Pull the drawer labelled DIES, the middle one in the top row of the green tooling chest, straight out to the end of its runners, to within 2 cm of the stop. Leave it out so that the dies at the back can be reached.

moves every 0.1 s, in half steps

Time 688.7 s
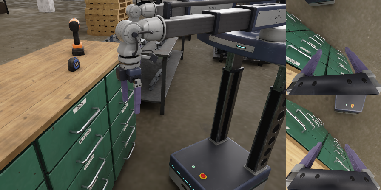C529 R488598520500600500548500412080e512535529 L488598405500600500548500412080e510535417

R502498501 L502498501500500500496
R501498504499500502500 L494498511501496503500
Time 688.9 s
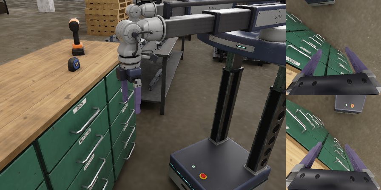C529 R488598520500600500548500412080e512535529 L488598405500600500548500412080e510535417

R499498510498500506500 L485498529505490506489
R499498516497500510500 L470496549509484511500
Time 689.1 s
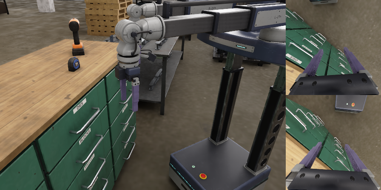C529 R488598521497600499548501412080e513535530 L486598409497600502552503415069e510535419

R499496523498500514500 L459494565512476514490
R498496527497500516500 L449492574514472517500
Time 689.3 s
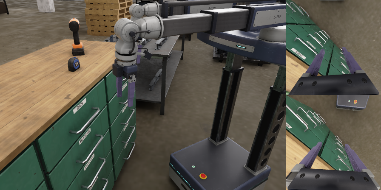C529 R488597524492600498548502412080e515535533 L480597416491599506560511421061e509535422

R497494529497500516500 L446490577515470519493
R497494530497500516500 L446488573515470519500
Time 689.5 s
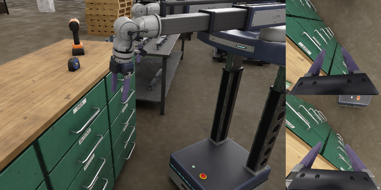C529 R487597527486599497548504412080e519535536 L474596424483598510568519429054e508535427

R497492529497500516500 L446486571515470519492
R497492529497500516500 L445484567515472519500
